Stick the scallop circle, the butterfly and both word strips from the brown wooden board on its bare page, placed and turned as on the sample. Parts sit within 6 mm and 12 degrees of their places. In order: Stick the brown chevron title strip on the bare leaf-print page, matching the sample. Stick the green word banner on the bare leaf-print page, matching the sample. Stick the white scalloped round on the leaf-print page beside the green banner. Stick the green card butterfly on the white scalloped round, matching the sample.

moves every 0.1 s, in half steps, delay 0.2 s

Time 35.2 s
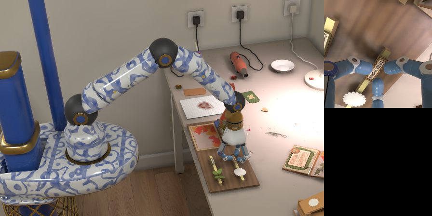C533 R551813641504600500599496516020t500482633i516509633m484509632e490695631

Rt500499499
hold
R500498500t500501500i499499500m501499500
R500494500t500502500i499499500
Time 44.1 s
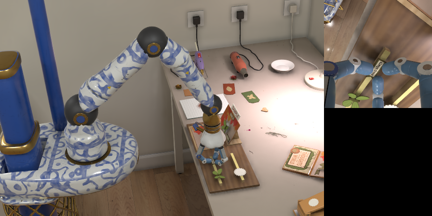C533 R532813638504600501599496517016t500483633i514508633m487508633e482685630

R500492500
R500492500
hold
hold
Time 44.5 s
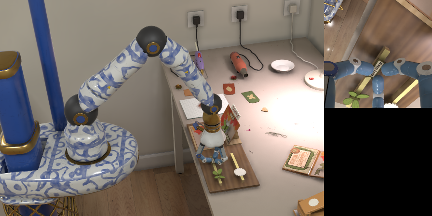C533 R532812638504600501599496517014t500484632i513508632m488507632e481684630

hold
R493496520
R486492543
R476494565499500503500
R470500583499500505500
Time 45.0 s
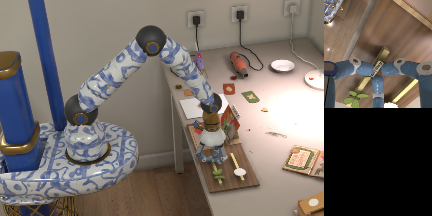C533 R531812640504600501599496517014t500484632i513508632m488507632e481683631

R470504592
R472506586499500503500
R481510569
R490512550
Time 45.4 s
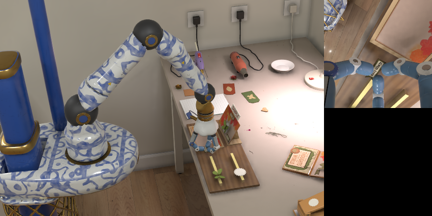C533 R525811657502600500599498517014t500484632i513508632m488507632e478683641

R496508528501500502500
hold
hold
hold
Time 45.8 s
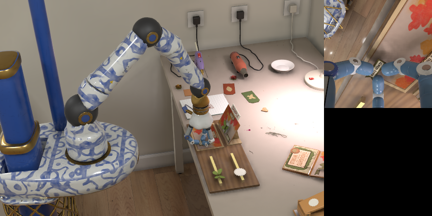C533 R522813668501600500599499516014t500484632i513508632m488507632e478685648

R500510500
R500518500501500497500
R500518500
R500510500
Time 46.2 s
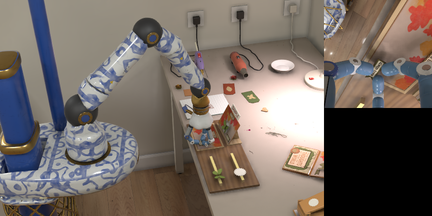C533 R522814668501600500599499517014t500484632i513508632m488507632e478686648

R502504499
Rt500501500
R500504500t500500501i501500500m498500500
Rt500497501i504502501m495502501
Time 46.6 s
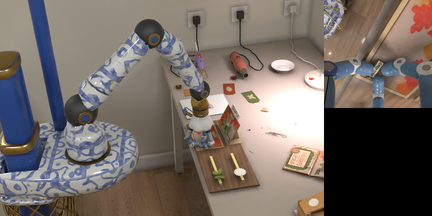C533 R522816668502600500599498517014t500483632i512508632m489507632e479687649

Rt500495501i506503501m493504501
Rt500494501i507503501m493504501
Rt500495501i506503501m494503501
Rt500496501i505503501m495503501
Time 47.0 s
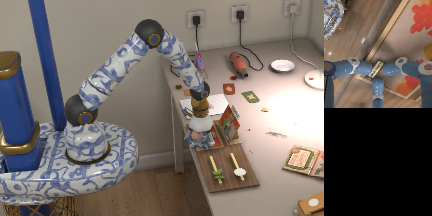C533 R522817668502600500599498517020t500481632i515509632m485509632e479687649

Rt500497501i504503501
Rm497502501
hold
Ri502501501
Rt500500501m499500500
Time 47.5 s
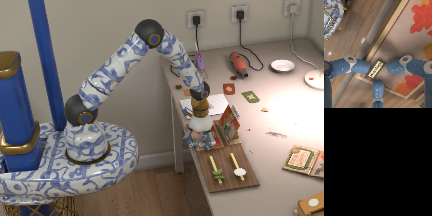C533 R522817668502600500599498517030t500477632i520512632m480512632e479687649

Rt500501500i499499500m501499500
hold
R502494499t500501500
R504486500
R513488499500502500500t500501500
R521498499500504500500t500500501
R516510500
R507514500
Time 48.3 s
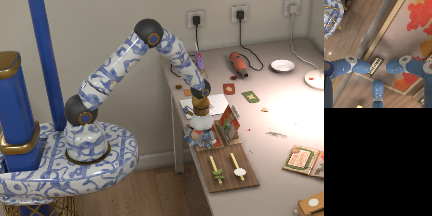C533 R523815668502600500599498516028t500478632i519511632m481511632e479686649

hold
R502508499t500499501
hold
hold
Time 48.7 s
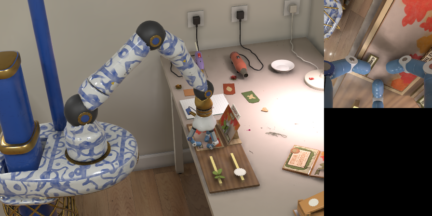C533 R525816668501600500599499515027t500479631i519511632m481511632e480688649

R502492496t500498503
R505478488t500494503i503502500m497502500
R510464466t500489502i508505501m492505501
R516460444t500491500i508505501m491505501
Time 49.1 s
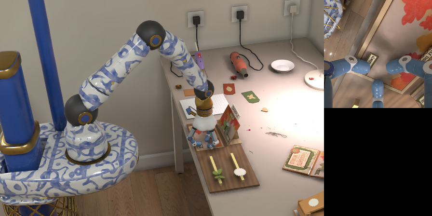C533 R526815668501600500599499515028t500478633i519511632m481511632e480688649

R527468428
R538484419500498500500i503502500
R543492415
R545494415501498502500
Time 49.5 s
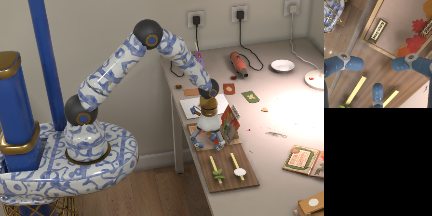C533 R531808655502600500599498515047t500468633i527516633m473516633e479683641

R549494418
R553496420
R558498424
R558500429499500498500
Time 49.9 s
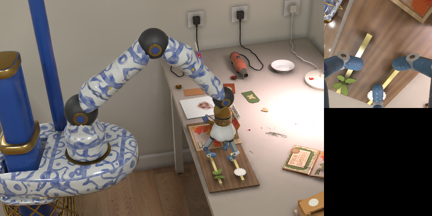C533 R541807637501600501599499516049t500468633i528516633m472516633e483686630

R545500443
R532500460
R517500481
R506500494
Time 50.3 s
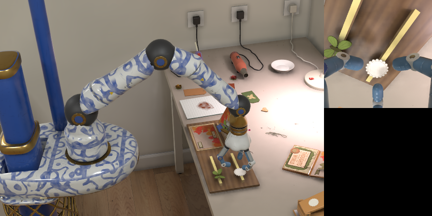C533 R552806623501600500599499516049t500468633i528516633m472516633e488692622

hold
hold
hold
hold
hold
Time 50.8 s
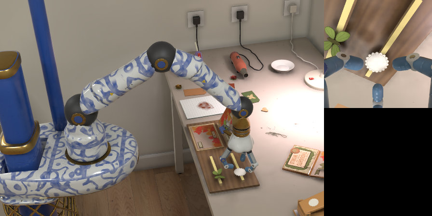C533 R553807621501600500599499516049t500468633i528516633m472516633e489693621

R499500503
hold
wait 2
R500518496
R499534494
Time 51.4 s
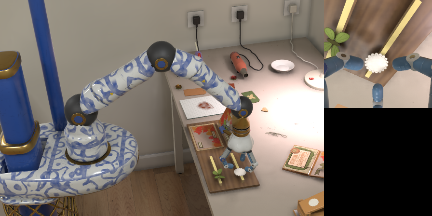C533 R553807622501600500599499516049t500468633i528516633m472516633e489693621

R499532494
R499520498
R500510500
hold
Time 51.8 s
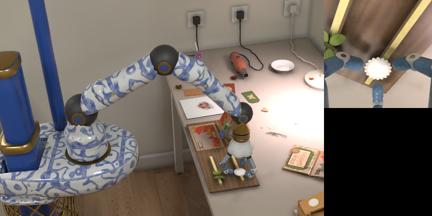C533 R553812621501600500599499516049t500468633i528516633m472516633e491696620

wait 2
Rt500505500i496497500m504498500
hold
Ri496497500
Rt500504499i495497499m505497499
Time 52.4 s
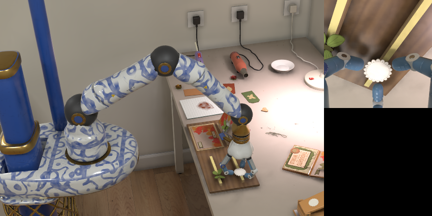C533 R553813621501600500599499516045t500470633i526515633m473515633e491697620

Ri499500499m502499499
Rt500503499i498499499m503499499
hold
Rt500502499m501499499
hold
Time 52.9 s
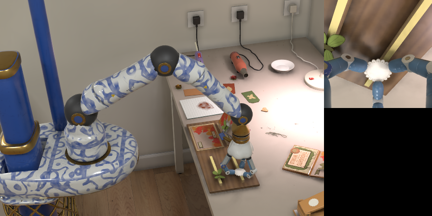C533 R553813621501600500599499516036t500474632i522513632m478513632e491697620

R500498500
R500494500
R500492500
R500494500
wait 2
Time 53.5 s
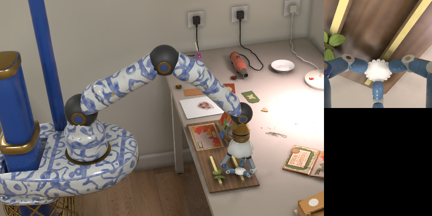C533 R553812621501600500599499516036t500474632i522513632m478513632e491696620

R484494516
R468490537
R448490558
R433496572
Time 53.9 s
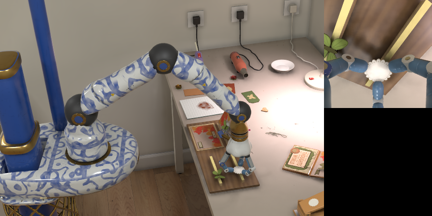C533 R551811623502600500599498516036t500474632i522513632m478513632e490695621

R431498584
R441500588
R449500595
R453500597
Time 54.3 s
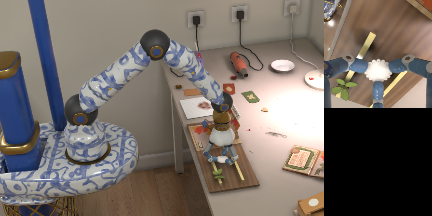C533 R538810640502600500599498516036t500474632i522513632m478513632e484687630

R456502598
R464506596498500501500
R475508591
R482510587
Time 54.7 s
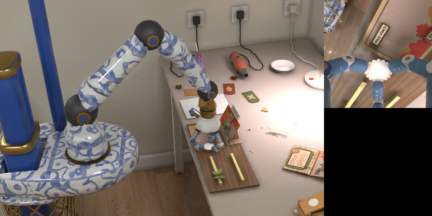C533 R527811661502600500599498516036t500474632i522513632m478513632e479684642

R487510573
R493506555
R495504531
hold
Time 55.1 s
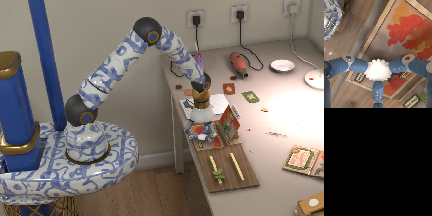C533 R523813678501600499599499516036t500474632i522513632m478513632e477687653

hold
hold
hold
R502508499502500499500i498498499
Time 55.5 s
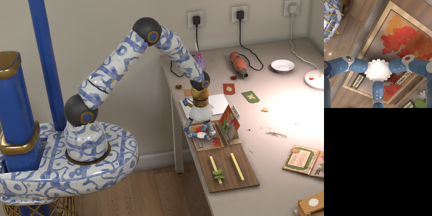C533 R523813681501600500599499516036t500474632i522513632m478513632e477688656

R503516501
R503516501
R500512500
hold
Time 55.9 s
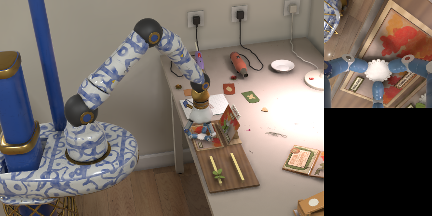C533 R523816681502600501599498516036t500474632i522513632m478513632e478689656

Ri499499499m501500500
R500504500t500501500i500499500
Rt500499500i501500500m499500500
Rt500498500i501501500m499501500
Rt500497500i502501500m498501500
Rt500496501i503502501m497502501
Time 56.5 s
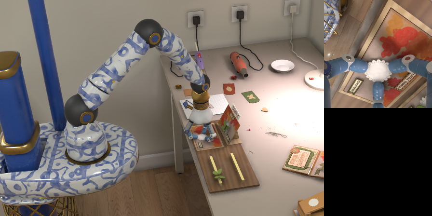C533 R523816681502600501599498516036t500474632i522513632m478513632e478690656

Rt500496501i504502501m496502501
Rt500497501
Rt500497501i503502501
Rm497501501
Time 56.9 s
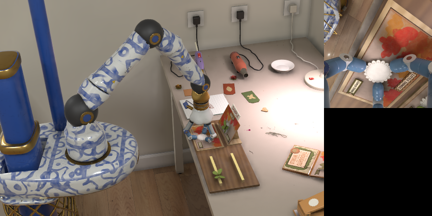C533 R523817681502600501599498516041t500471632i524514632m476514632e479690656

Ri502501501
Rm498501500
Rm498501500
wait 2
R502492499
R510484501i502501501m500500501
R528486504i501500500m501500500
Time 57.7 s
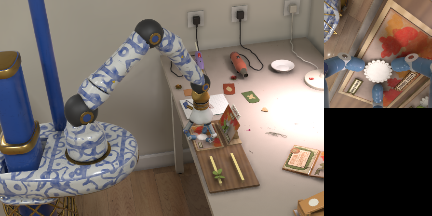C533 R523816681502600501599498516046t500469632i526515632m472516632e479690656

R541498506i499500500
R531510505500502500500i499500500m501500500
R513516502
R503510501
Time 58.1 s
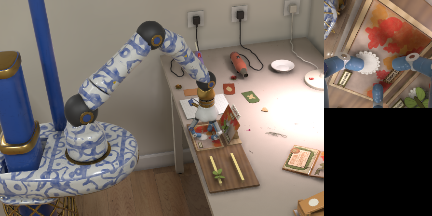C533 R530815682501600500599499516047t500469633i527516633m472516632e480691655

Rt500500501
hold
hold
R502492492t500498502i503502502m499500501
R502476480t500498503i503502503
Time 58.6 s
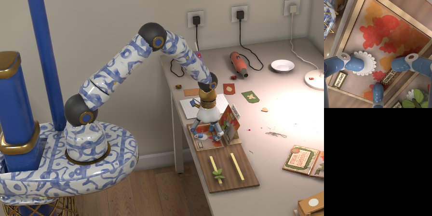C533 R530816682502600501599498515046t500469632i526515632m473516632e481693656

R500464453499500503500
R498462425499500505500t500499500i501500500
R499476403499500510500t500500499i500499499
R496492395500500512500
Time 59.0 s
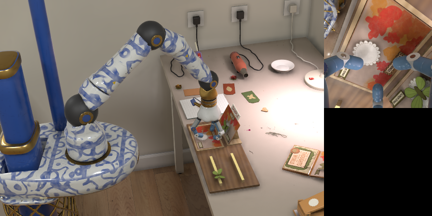C533 R530812677501600500599499515050t500467634i529517634m472516633e480689652

R494498392498500513500
R493498390498498513500
R494498392498498513500
R496500391498500513500
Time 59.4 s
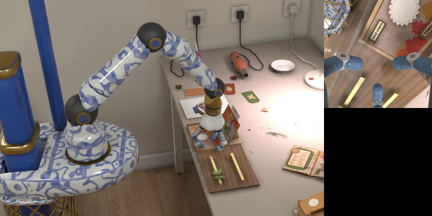C533 R530809655494600500599506515050t500467633i529516633m472516633e481686639

R496500391496500514500
R495498396497500511500
R496498414498500508500
R497500439498500508500
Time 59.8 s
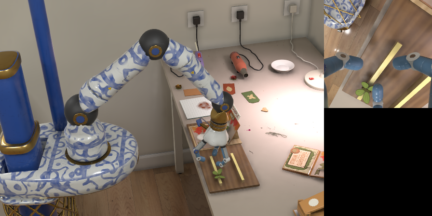C533 R529808631485599498597516516050t500467633i529516633m472516633e484687627

R499500466
hold
hold
hold
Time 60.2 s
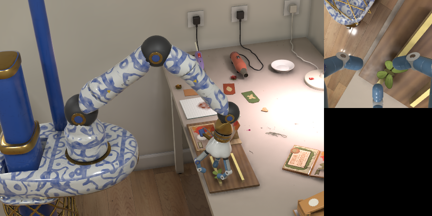C533 R528808617479598497596521516050t500467633i529516633m472516633e485688621

R502512503
R503522505
R504524502
R501518502
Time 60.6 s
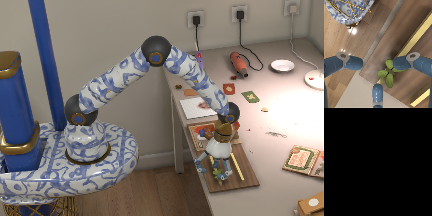C533 R528809617479598497596521516050t500467633i529516633m472516633e486689621

R500510500
hold
R498504501500502500500i500501501m500501501
hold
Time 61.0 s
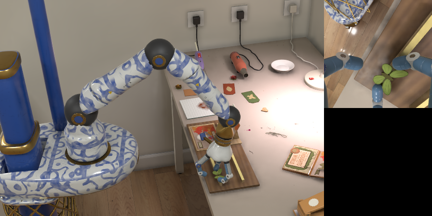C533 R529813617479598497596521516049t500467633i529515633m472515633e487691621

R498502501500500500500i499502501m500502501
hold
R497504499m500502501
Rt500503499i497500500m503499500
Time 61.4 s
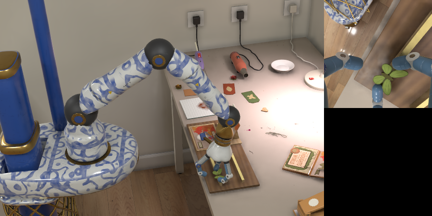C533 R529813617480598497597520515049t500467633i529515633m472516633e487691621

R499504498500500504500t500502499i497499499m503499499
R499502498500500507500t500501500
R497502499499500505500t500501500
R498500501499500503500
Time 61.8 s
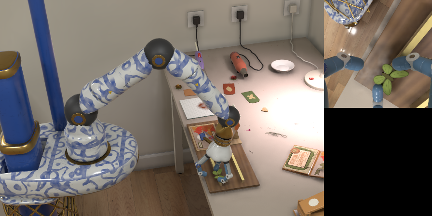C533 R529813617479598497597521515047t500469633i527516633m473516633e487691621

hold
hold
hold
R499496498
